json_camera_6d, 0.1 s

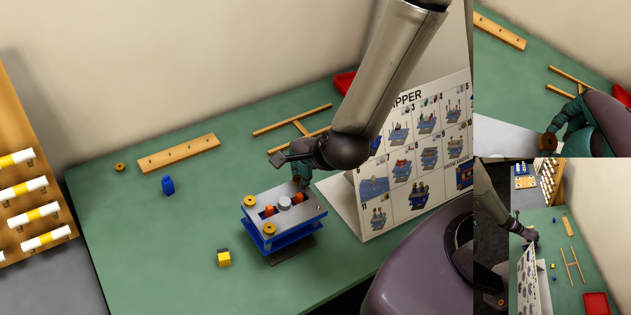R 133 45 890, -1 68 73, -22 -71 66, 7, tips 10 31 124, 16 64 125, 7 43 72, -10 40 63, -21 39 57. Camera 807, 0 -68 -73
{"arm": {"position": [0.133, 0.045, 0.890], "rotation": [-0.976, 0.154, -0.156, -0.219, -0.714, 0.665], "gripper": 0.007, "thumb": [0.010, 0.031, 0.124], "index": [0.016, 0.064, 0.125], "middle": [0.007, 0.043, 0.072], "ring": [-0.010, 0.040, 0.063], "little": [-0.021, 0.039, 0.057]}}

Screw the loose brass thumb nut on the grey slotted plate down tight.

{"arm": {"position": [0.132, 0.046, 0.890], "rotation": [-0.984, -0.137, 0.117, 0.180, -0.719, 0.671], "gripper": 0.000, "thumb": [0.018, 0.057, 0.114], "index": [0.019, 0.041, 0.116], "middle": [0.007, 0.043, 0.069], "ring": [-0.010, 0.040, 0.060], "little": [-0.020, 0.039, 0.055]}}
